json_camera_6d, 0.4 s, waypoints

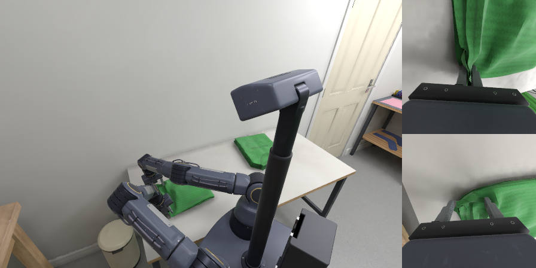R -276 326 1285, 13 77 62, 86 -40 31, 72. L -175 436 1157, 35 69 64, 80 -57 17, 10. Base. Camera 1016, -1 -84 -55
{"right": {"position": [-0.276, 0.326, 1.285], "rotation": [-0.488, -0.493, 0.721, 0.862, -0.399, 0.311], "gripper": 0.072}, "left": {"position": [-0.175, 0.436, 1.157], "rotation": [-0.481, -0.452, 0.751, 0.804, -0.568, 0.173], "gripper": 0.010}, "base": [0.000, 0.000, 0.000]}

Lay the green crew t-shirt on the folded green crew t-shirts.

{"right": {"position": [-0.278, 0.336, 1.276], "rotation": [-0.488, -0.495, 0.719, 0.868, -0.367, 0.336], "gripper": 0.072}, "left": {"position": [-0.173, 0.441, 1.159], "rotation": [-0.480, -0.447, 0.755, 0.804, -0.568, 0.174], "gripper": 0.005}, "base": [0.000, 0.000, 0.000]}
